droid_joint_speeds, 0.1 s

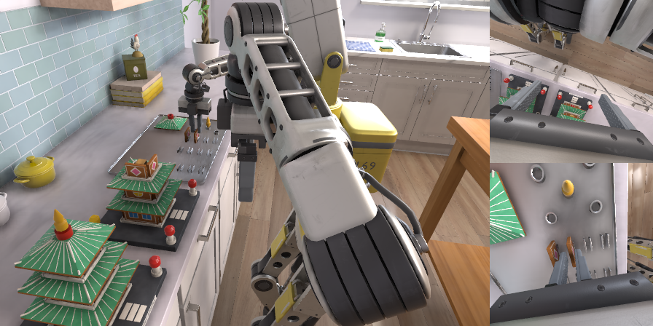R joints 118 76 -125 109 -87 81 128, 387 -381 968, 0 0 -100, -99 13 0, 15. L joints 156 69 -98 128 -35 115 -110, 200 259 1233, 0 0 -100, 0 100 0, 110. Torso joints 438. Base. Camera 206 669 1516, -1 -84 -55, -100 -2 4

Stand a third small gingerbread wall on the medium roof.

[-0.02, 0.00, -0.01, 0.00, -0.01, -0.03, 0.00, 0.86, 0.00, 0.00, 0.00, 0.00, 0.00, 0.00, 0.00, 0.00, 0.000, 0.000, 0.000, 0.00]
